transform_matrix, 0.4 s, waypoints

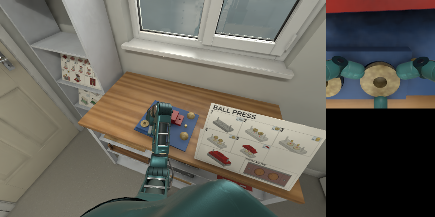R 418 -328 25, 0 0 -100, -98 18 0, 45, tips 0 -31 136, 26 15 136, -26 15 136. Base. Head -45 49. Camera 85 -55 688, 47 -47 -75, -70 -71 0
matrix: -0.177 -0.984 -0.001 0.418 -0.984 0.177 0.000 -0.328 0.001 0.001 -1.000 0.025; gripper: 0.045; thumb: 0.000 -0.031 0.136; index: 0.026 0.015 0.136; middle: -0.026 0.015 0.136
base: 0.000 0.000 0.000
head: -0.782 0.849

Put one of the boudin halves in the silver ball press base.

matrix: -0.215 -0.964 0.156 0.395 -0.959 0.178 -0.221 -0.375 0.186 -0.197 -0.963 0.173; gripper: 0.030; thumb: 0.000 -0.030 0.136; index: 0.025 0.014 0.136; middle: -0.023 0.014 0.135
head: -0.780 0.850
